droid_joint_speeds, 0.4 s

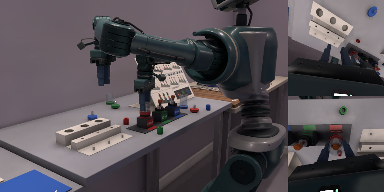R joints 84 -9 -88 82 -96 92 79, 362 141 92, 0 0 -100, -21 98 0, 41. L joints 116 65 -103 107 -77 97 -123, 420 320 217, 0 0 -100, 26 -97 0, 31. Torso joints 408. Base. Camera -346 1084 406, 59 -78 -22, -80 -60 0

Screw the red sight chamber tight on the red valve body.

[-0.01, 0.01, 0.01, 0.01, -0.02, 0.00, 0.50, 0.72, 0.00, 0.00, 0.00, 0.00, 0.00, 0.00, 0.00, 0.71, 0.000, 0.000, 0.000, 0.000]
